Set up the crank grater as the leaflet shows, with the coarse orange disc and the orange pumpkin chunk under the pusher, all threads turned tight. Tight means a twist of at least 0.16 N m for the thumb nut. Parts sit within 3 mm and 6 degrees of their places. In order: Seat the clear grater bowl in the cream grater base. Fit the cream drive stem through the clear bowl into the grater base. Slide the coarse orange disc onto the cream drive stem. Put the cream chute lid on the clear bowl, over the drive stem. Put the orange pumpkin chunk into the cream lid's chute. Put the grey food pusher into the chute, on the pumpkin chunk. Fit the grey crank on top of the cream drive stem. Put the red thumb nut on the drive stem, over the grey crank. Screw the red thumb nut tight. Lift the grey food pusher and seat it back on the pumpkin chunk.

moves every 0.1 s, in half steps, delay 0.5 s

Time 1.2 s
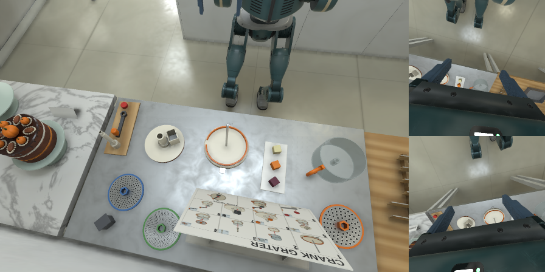C567 R506630416501600500599499485110e464596474 L596610417500600500599500485110e653591449

hold
B503498500
B509494499
B519488499
B529482498
B538476498
B545471497
B551467497
B556465496
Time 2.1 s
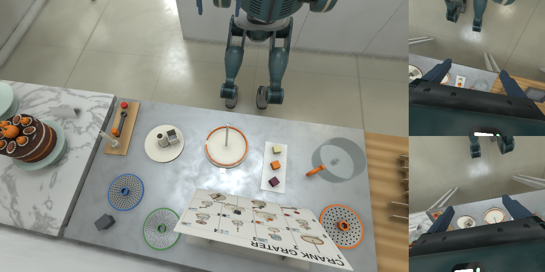C567 R505629414501600500599499484110e463596473 L594610415499600500599501484110e651591447

B558463496
B559463496
B557463496
B555465496
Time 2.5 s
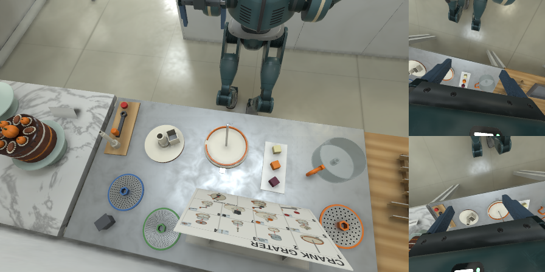C567 R491630400501600500599499484110e451596461 L581610400499600500599501484110e640591434

B550468497
B545472497
B537476498
B529482498
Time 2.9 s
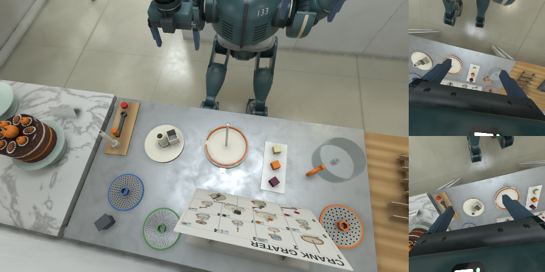C567 R471630379501600500598499483110e432596441 L560610378500600500598500483110e620591412

B519488499
B509494499
hold
hold
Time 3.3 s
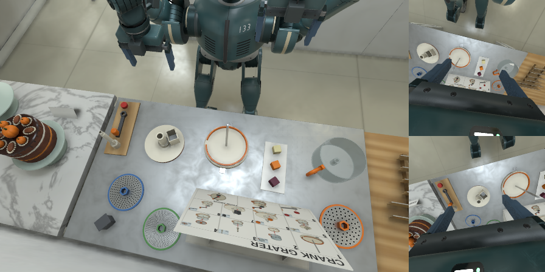C567 R454630362501600500598499482110e415596423 L543610360500600500598500482110e603591393

hold
hold
hold
hold
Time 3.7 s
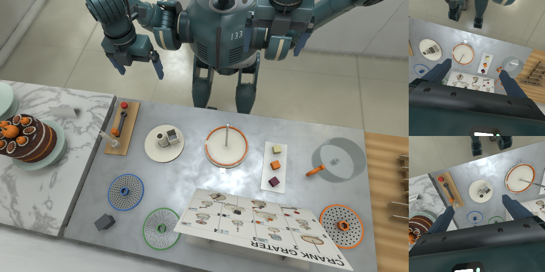C567 R448630356501600500598499481110e407596416 L537610354500600500598500481110e595591384

hold
E512508
E537526
E565544
E578554
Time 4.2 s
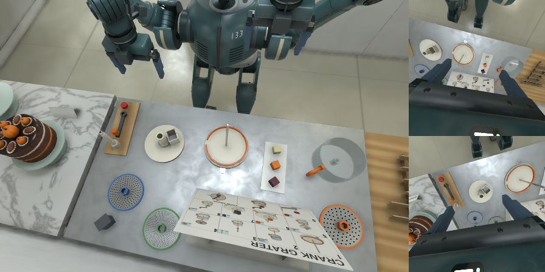C567 R448630357501600500598499481110e408596416 L537610355500600500598500481110e595591385

E568547
hold
hold
hold
hold
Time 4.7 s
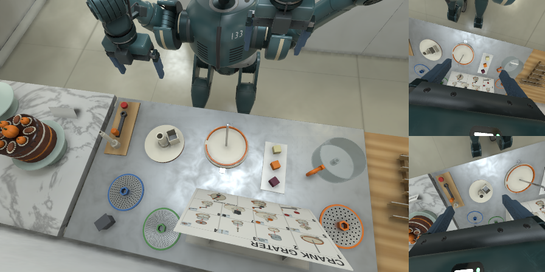C567 R448630357501600500598499481110e407596416 L537610355500600500598500481110e595591385

hold
hold
hold
R490510494498518498460e484514494 L516514490500486500460
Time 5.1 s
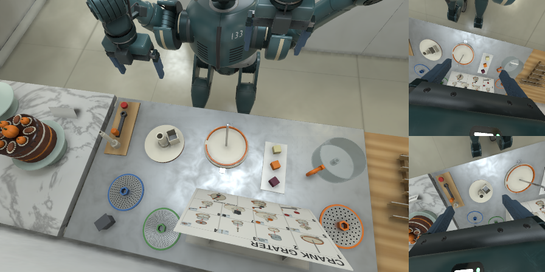C567 R448630357501600500598499481110e407596416 L537610355500600500598500481110e595591385

R476520489496538496460e474522499 L534530479500470502460
R462532481496558494460e464532501 L555548465498454504460
R453538477494574494460e460534505 L569558458498444504460e564540498
R447544475492582494460e456540505 L577564454498438504460e568550492
R445544473492586492460e460536509 L577566450500434504460e566558486
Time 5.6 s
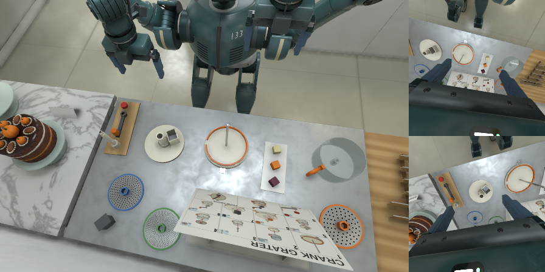C567 R448630357501600500598499481110e407596416 L537610354500600500598500482109e595591385

R445546473492586492466e462538509 L577566450498434504460e562560491
R445544473492586492500e464542505 L577566452498434504466e558564491
R443546475492584492500e466542505 L577566452498434504500e552566495
R443544473494586490500e472536509 L577566452498434504500e546562499
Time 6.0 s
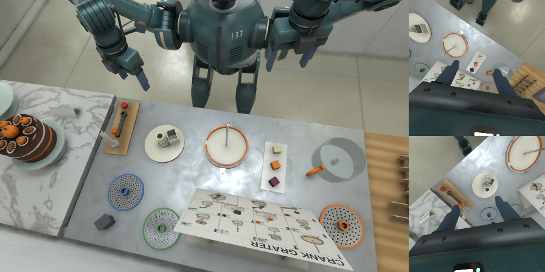C567 R440636353504600495580494440076e401602416 L549620347497600499599503516074e605596385

R445544475494586486500e472538507 L577566452500436504500e542564499
R445544473494584484500 L577566452500436504500e536562499
R445544473492584482500 L577568450500434504500e532554507
R445544475492584482500e476542509 L577566452500434506500e528554507
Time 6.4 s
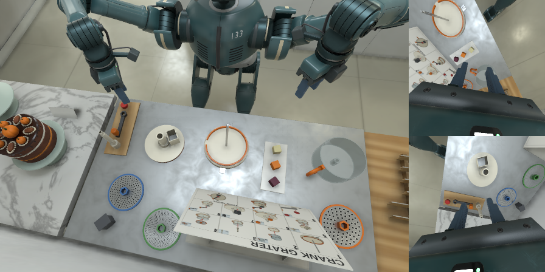C567 R428646347504599487530486406040e393610418 L565634337495600496580506560038e618609383

R445544475492584480500 L577566452500436508500e524554503
R443546473493584478500 L577566452500436508500
R445542473491582478500 L577566452500436506500
R447542475491580478500e484534506 L577566452502436508500
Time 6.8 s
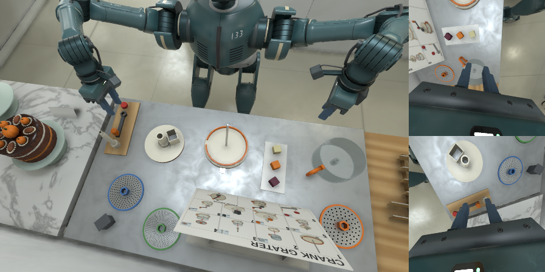C567 R417655341504598480469483406038e387618419 L581648327494600494544508590026e627622383

R451538479494570482500e486532504 L577566450502436508500
R460532481496558486500e492520502 L577566450500436508500
R474520487496542490500e496508502 L577566452500436508500e502528492
R484512492496526494500 L575566452500436508500e500530484
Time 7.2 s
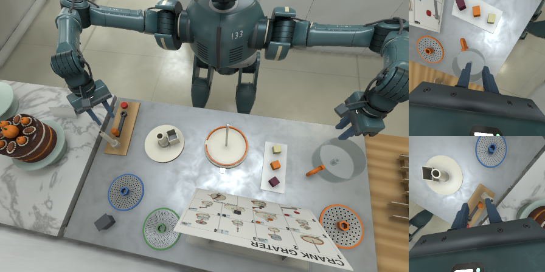C567 R405664336505596473419488442038e383625421 L597662317492599492497508600026e632633384

R492506496498512496500 L567558458500444506500
L553546465500454506500
L535530475500468504500
L524520483500480502500
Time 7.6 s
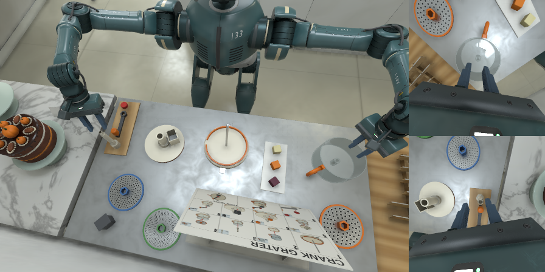C567 R396671331503594467401498486038e380631422 L613676307490599489452505588026e634638384

L510508492
L502502496498498500500
hold
hold
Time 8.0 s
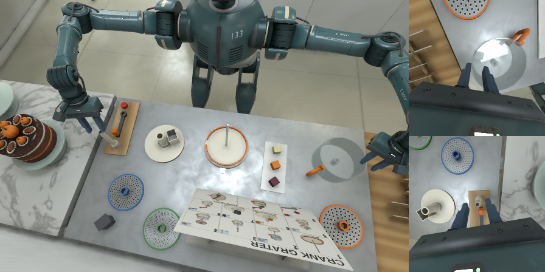C567 R394673331502594466400500494038e380632422 L626688299489599487423500564026e633642381

hold
L498514502
L498528504500498500500
L500540504
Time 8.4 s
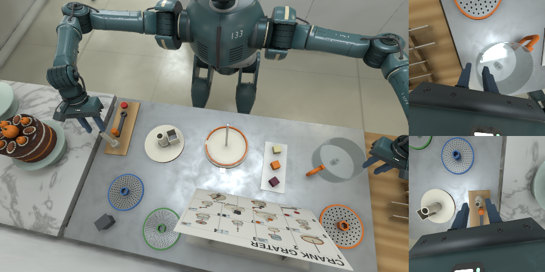C567 R394673331502594466400500494038e380632422 L628689297490598486419500559026e632643379

L500544502
L500542502
L500536502
L500520500
hold
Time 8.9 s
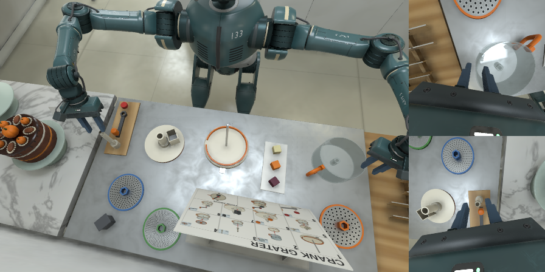C567 R394673331502594466400500494038e380632422 L628692298490598486419500559026e633644380

hold
L500498500500500500474
hold
hold
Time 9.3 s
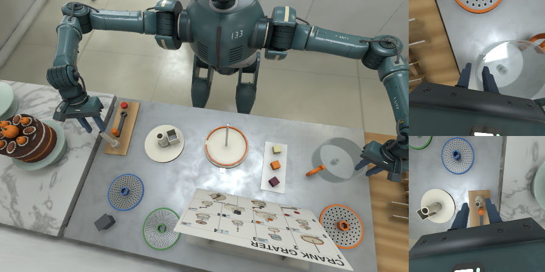C567 R395673331502594466400500494038e380632422 L628700298490598486419500558026e634646380

hold
hold
hold
hold
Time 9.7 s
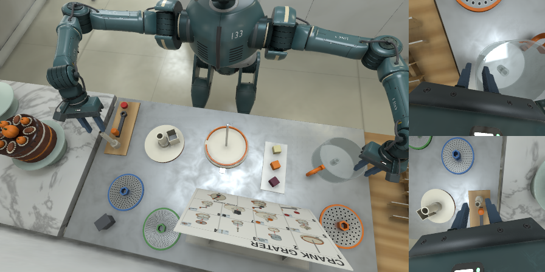C567 R395673331502594466400500494038e380632422 L628701298490598486419500558023e634646380

hold
L496478500
L486454500500502500500
L458436503500508500500
L428432508502512500500
L412432510502514502500
